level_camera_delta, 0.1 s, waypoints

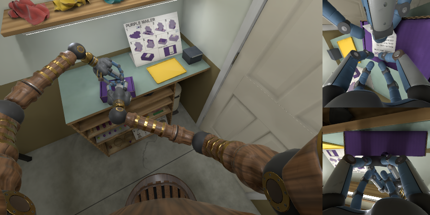R -255 681 578, -21 38 90, -75 -65 10, 46, tips 0 -33 179, 32 0 179, 0 33 179, -32 0 179. L -272 694 674, 56 82 13, -40 40 -82, 24, tips 0 21 178, 22 0 179, 0 -22 179, -23 0 179. Base. Head -7 57. Camera 1645, 0 84 54, 100 0 0

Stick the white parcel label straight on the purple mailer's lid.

R502506502500499500477t500511500i488500500m500488500r512500500 L502507500500500500506t500506503m500499500r495503502 B500500500 E504500
